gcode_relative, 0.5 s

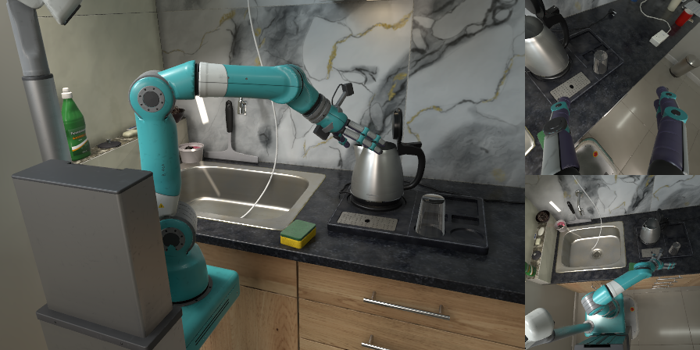R 290 -366 301, 45 -61 -65, -66 -72 22, 106, tips 0 -64 122, 10 62 123, -10 62 123. Camera -629 -535 594, 85 38 -36, 39 -92 -5

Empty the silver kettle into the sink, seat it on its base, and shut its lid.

G91 G1 X103.7 Y-47.7 Z-35.1 A-12.7 B-6.6 C5.7 S105.9
